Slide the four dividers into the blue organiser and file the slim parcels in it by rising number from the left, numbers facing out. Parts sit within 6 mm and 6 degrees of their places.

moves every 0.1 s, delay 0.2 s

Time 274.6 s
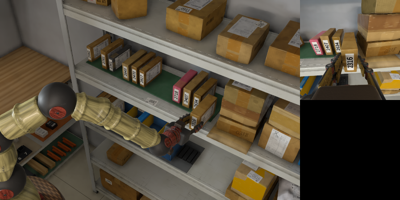C542 R546755495556535575580500440045e429660427

R461505468500497500500
R457515484
R457524505500499500500
R458528520
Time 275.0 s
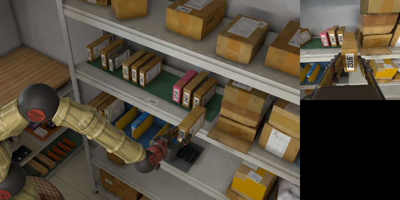C542 R530757479554535577582500443045e420657421

R459530527
R459530526
R460529524
R460528524
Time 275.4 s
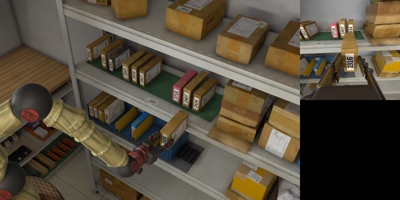C542 R513770488554535577582500443045e417660425

R459529525
R459530525
R459530525
R460529525
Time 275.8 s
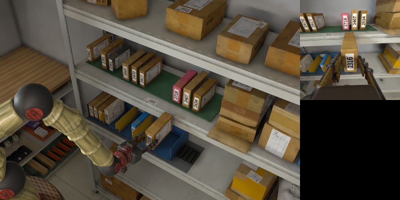C542 R497783498554535577582500443045e416665432

R460529525
R460529525
R460530525
R460530525
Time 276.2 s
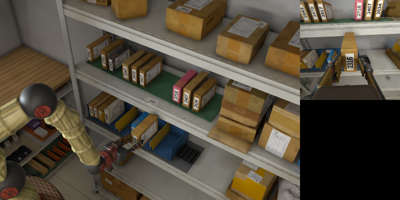C542 R481796509554535577582500443045e416673442

R460530525
R460529525
R460529525
R460529524
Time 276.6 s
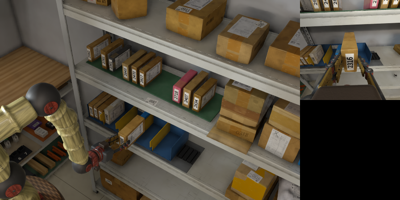C542 R464810521554535577582500442045e413684456

R460530524
R460529525e482530545
R460529525
R461530525
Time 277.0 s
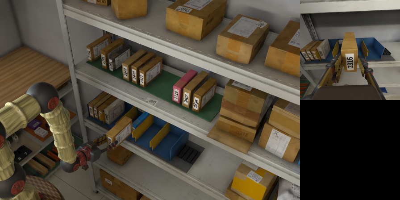C542 R448823532554535577582500443045e405696473

R461530524
R461528523
R461528523
R465527525
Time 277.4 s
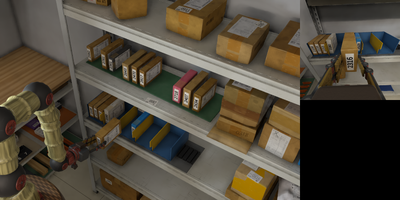C542 R430838544554535577582499443045e391710486

R481520528
R499511530
R511502527
R514498520
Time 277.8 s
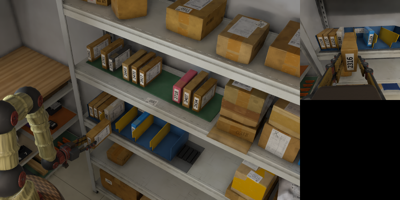C542 R420847555554535577582499443045e383720493

R510496511
hold
hold
hold
